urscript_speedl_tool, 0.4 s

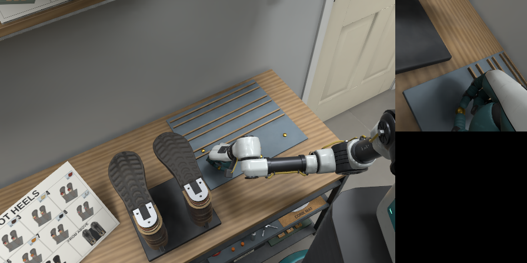R -5 1160 674, 0 100 0, -86 0 52, 2, tips 18 34 106, 18 58 108, 7 44 67, -10 40 59, -21 40 53. Base. Camera 1956, -6 81 59, 100 7 0

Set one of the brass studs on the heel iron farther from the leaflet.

speedl(in_tool([0.000, -0.002, -0.038, 0.00, 0.00, 0.00]), a=5)
rq_move(254)
set_thumb([0.000, 0.000, 0.000])
set_index([0.000, 0.000, 0.000])
set_middle([0.000, 0.003, -0.009])
set_ring([-0.002, 0.004, -0.005])
set_little([-0.001, 0.002, -0.003])
set_base([0.000, 0.000, 0.000])
